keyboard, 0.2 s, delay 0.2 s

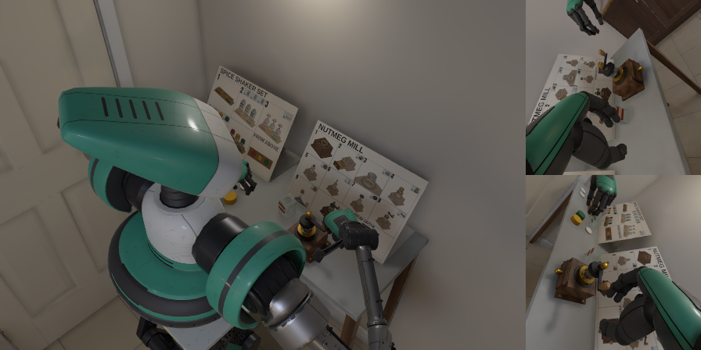R 198 978 760, 17 95 26, -39 -18 90, 35, tips 15 22 124, 24 71 126, 6 72 126, -10 39 65, -22 39 59. L -76 1021 992, 21 95 23, -90 9 43, 34, tips 15 -23 125, 24 -71 126, 7 -72 126, -10 -40 66, -22 -39 60. Base. Camera 2051, 0 70 72, 100 1 0

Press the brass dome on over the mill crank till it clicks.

R> d14 f16 s26 k1 q1 l1 ring 0 0 1
